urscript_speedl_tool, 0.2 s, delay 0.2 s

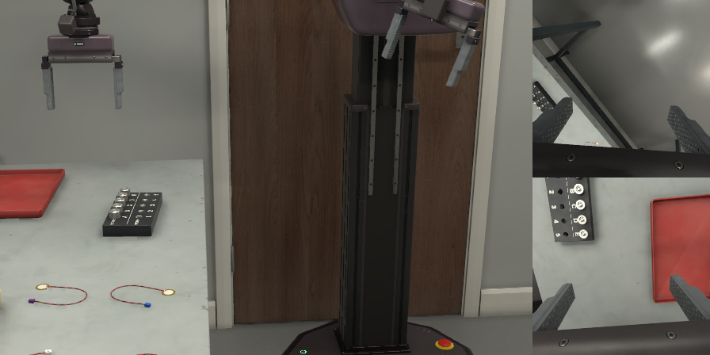R -331 355 1462, 0 100 -9, -100 0 -5, 110. L 246 260 1312, -32 95 2, 77 27 -58, 110. Camera 533, 0 32 95, 100 1 0

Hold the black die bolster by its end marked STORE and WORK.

speedl(in_tool([0.144, -0.132, 0.174, 0.02, 0.21, 0.04]), a=5) # right
rq_move(0) # right
speedl(in_tool([-0.060, -0.121, 0.152, 0.35, -0.72, 1.68]), a=5) # left
rq_move(0) # left
